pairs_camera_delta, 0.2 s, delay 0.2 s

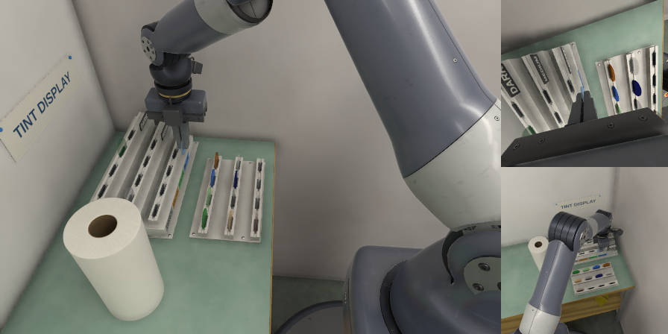R -147 -55 722, -2 71 70, 100 6 -4, 2. Base. Camera 563, 3 -71 -71

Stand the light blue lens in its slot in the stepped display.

position x=-26 y=-3 z=+20 rotation rx=+0.3 ry=-0.2 rz=+0.3 grip=-2 | base forward=+0 left=+0 turn_left=+0.0
